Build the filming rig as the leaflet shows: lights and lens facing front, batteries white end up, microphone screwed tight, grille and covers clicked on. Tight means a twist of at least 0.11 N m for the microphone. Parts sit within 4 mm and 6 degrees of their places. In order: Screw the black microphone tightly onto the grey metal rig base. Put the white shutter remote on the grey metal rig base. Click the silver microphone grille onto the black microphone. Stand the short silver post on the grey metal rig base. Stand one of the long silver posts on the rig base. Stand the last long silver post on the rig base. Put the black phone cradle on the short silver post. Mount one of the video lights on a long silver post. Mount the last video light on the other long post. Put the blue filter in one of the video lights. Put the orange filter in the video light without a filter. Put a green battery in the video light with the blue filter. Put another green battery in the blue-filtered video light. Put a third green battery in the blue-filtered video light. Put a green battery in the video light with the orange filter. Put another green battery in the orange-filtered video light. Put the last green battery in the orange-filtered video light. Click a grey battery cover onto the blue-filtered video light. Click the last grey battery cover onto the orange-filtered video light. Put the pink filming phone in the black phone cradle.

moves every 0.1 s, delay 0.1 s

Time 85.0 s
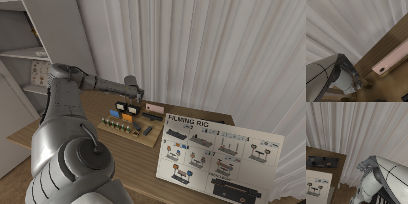C533 R635569306474595514556504583104t509490633i525612635m507613635r489613631e644559199 L476628450489599504461500408000t517462634i517437635m507453574r489456566e416546360 E546533

Lt501482494m500500497r500499497
Lt501482494m500500497r500499497
Lt501482493m500500497r500499497
Lt501482493m500500497r500499498
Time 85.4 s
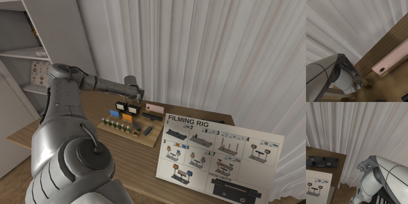C533 R635569306474595514556504583104t509490633i525612635m507613635r489613631e644559199 L476628450489599504461500408001t517462634i517437635m507453571r489455562e416546360 E546533

L500496498t501482493m500499498r500499499
L500492498t501482494m500499498r500498499
L500485498t501482494
L500479498t501482494
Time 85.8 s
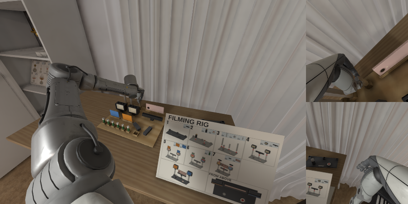C533 R635569306474595514556504583104t509490633i525612635m507613635r489613631e644559199 L476626450489599504461500408001t517462634i517437635m507452568r489453560e416545359 E546533

L500478498t501482493
L500482498t501482493
L500489498t501482493
Lt501482494
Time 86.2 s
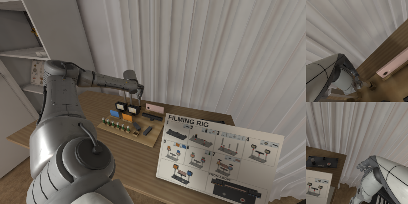C533 R635569306474595514556504583104t509490633i525612635m507613635r489613631e644559199 L476619450489599505461500408001t517462634i517437635m507452568r489453560e415541358 E546533

L500498498t501482494
Lt501482494
Lt501482493
L500494498t501482493
L500486498t501482493
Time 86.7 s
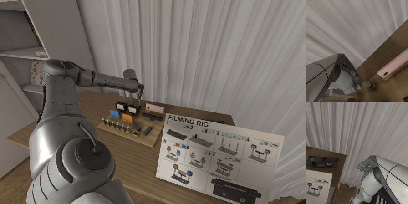C533 R635569306474595514556504583104t509490633i525612635m507613635r489613631e644559199 L476618450489599504461500408001t517462634i517437635m507452568r489453560e415541358 E546533

L506476496500502500500t501482494
L518469492500504500500t501482494
L532472487500507500500t501482494
L545483482500511500500t501482493
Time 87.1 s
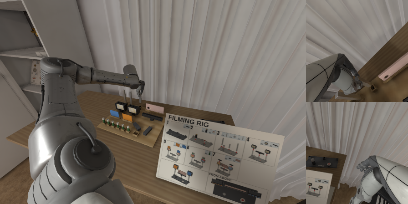C533 R635569306474596514556504583104t509490633i525612635m507613635r489613631e645559199 L481608448489599505457500410001t517462634i517437635m507452568r489453560e415539358 E546533

L552493479500515500500t501482493
L555498478500517500500t501482493e523510516
L554498478500518499500t501482494e524511516
L554498479500519499500t501482494
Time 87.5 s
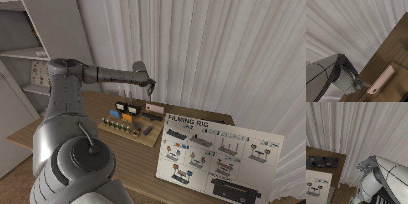C533 R635569306474596514556504583104t509490633i525612635m507613635r489613631e644559199 L502606440490599507439500421001t517462634i517437635m507452568r489453560e422541362 E546533

L552499479500520499500t501482494
L551499479500520499500t501482493
L550499480500519499500t501482493
L549499480500519499500t501482493
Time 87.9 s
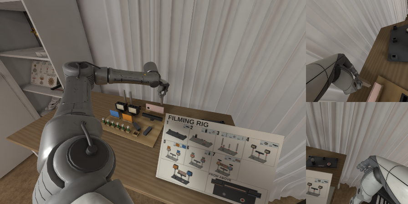C533 R635569306474596514556504583104t509490633i525612635m507613635r489613631e644559199 L522606433493599509421500438001t517462634i517437635m507452568r489453560e429545366 E546533

L549499480500520499500t500482494
L549499480500520499500t500482494e537512513
L549499480500519499500t500482494e540511512
L550499480500519499500t500482493e544510511
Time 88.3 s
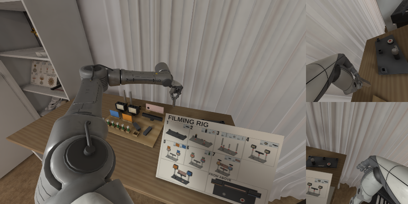C533 R635569306474596514556504583104t509490633i525612635m507613635r489613631e644559199 L545606425497599511406501466001t517462634i517437635m507452568r489453560e444550372 E546533

L552499479500519499500t500482493
L554498479500519499500t500482493
L554499478500518499500t500482494
L553500478500517500500t500482494
